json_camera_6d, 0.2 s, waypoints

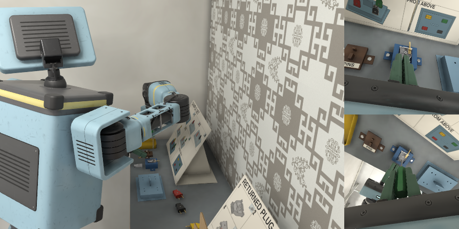R -93 80 1577, 0 94 35, 79 21 -58, 18. L -140 200 1616, 84 47 26, 10 35 -93, 2. Base. Camera 812, 1 -94 -35
{"right": {"position": [-0.093, 0.080, 1.577], "rotation": [0.616, -0.271, 0.740, 0.788, 0.213, -0.578], "gripper": 0.018}, "left": {"position": [-0.140, 0.200, 1.616], "rotation": [0.528, -0.811, -0.252, 0.096, 0.351, -0.931], "gripper": 0.002}, "base": [0.000, 0.000, 0.000]}

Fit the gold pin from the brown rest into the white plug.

{"right": {"position": [-0.093, 0.080, 1.577], "rotation": [0.616, -0.271, 0.740, 0.788, 0.213, -0.578], "gripper": 0.000}, "left": {"position": [-0.138, 0.201, 1.617], "rotation": [0.527, -0.811, -0.253, 0.096, 0.353, -0.931], "gripper": 0.000}, "base": [0.000, 0.000, 0.000]}
